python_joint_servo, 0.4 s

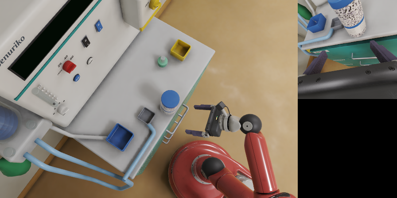R joints 29 -38 -17 115 41 75 130, 284 -84 930, 79 28 -54, 19 -96 -22, 110. Torso joints 187. Camera 316 181 1917, 16 -23 -96, -84 -55 -1
arm.servo_j([0.506, -0.667, -0.292, 2.009, 0.709, 1.318, 2.266])
arm.gripper.move(0.110)
torso.move(0.187)

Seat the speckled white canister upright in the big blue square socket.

arm.servo_j([0.501, -0.639, -0.111, 1.825, 0.422, 1.219, 2.677])
